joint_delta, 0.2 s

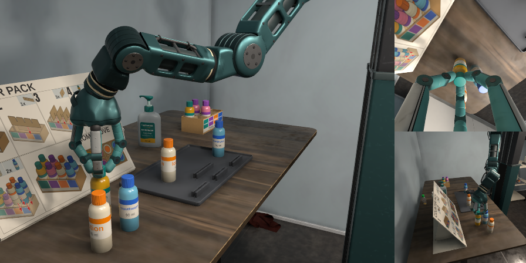R joints -56 38 64 -32 -77 -125, 429 422 122, 0 0 -100, -100 -3 0, 20, tips 0 -19 152, 15 9 152, -15 9 152. Torso joints 699. Base. Camera 3 1009 398, 34 -90 -27, -94 -35 1

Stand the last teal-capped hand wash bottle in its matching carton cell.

R534435648506429456485t500508497i490494496m510494495 B500500500
